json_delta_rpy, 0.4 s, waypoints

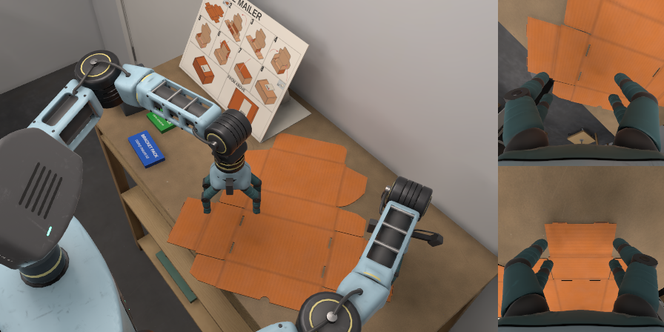R 633 -215 64, 0 0 -100, -81 -58 0, 92, tips 19 -55 132, 19 53 133, -19 53 133, -19 -53 133. L 431 63 139, 0 0 -100, 78 -62 0, 92, tips 19 55 132, 19 -53 132, -19 -53 132, -19 53 132. Base. Camera 83 -454 1018, 39 50 -77, 79 -61 0

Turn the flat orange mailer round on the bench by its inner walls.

{"right": {"position": {"x": 0.2, "y": 0.1, "z": 0.0}, "rotation": {"roll": 0.1, "pitch": -0.1, "yaw": 0.0}, "grip": 0.90, "thumb": {"thumb_x": 0.0, "thumb_y": -3.1, "thumb_z": -0.8}, "index": {"index_x": 0.0, "index_y": 5.1, "index_z": -1.2}, "middle": {"middle_x": 0.0, "middle_y": 5.1, "middle_z": -1.2}, "ring": {"ring_x": 0.0, "ring_y": -5.1, "ring_z": -1.2}}, "left": {"position": {"x": -29.3, "y": 44.0, "z": -36.0}, "rotation": {"roll": -0.1, "pitch": -0.1, "yaw": 34.9}, "grip": 0.90, "thumb": {"thumb_x": 0.0, "thumb_y": 3.1, "thumb_z": -0.8}, "index": {"index_x": 0.0, "index_y": -5.0, "index_z": -1.2}, "middle": {"middle_x": 0.0, "middle_y": -5.0, "middle_z": -1.2}, "ring": {"ring_x": 0.0, "ring_y": 5.0, "ring_z": -1.2}}}
